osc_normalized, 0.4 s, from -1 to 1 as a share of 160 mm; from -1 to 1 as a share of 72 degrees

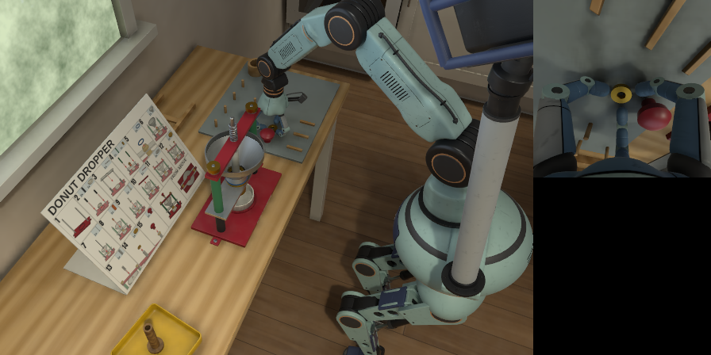R 490 -197 6, 0 1 -100, 2 100 1, 40, tips 0 -28 132, 24 14 133, -24 14 132. Base. Camera 86 862 1120, 24 -60 -77, -93 -37 0

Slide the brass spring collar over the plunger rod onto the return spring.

[-0.001, 0.000, -0.045, 0.000, 0.000, 0.000, 0.46, 0.000, 0.017, 0.004, -0.013, -0.007, 0.001, 0.014, -0.007, 0.005, 0.000, 0.000, 0.000]
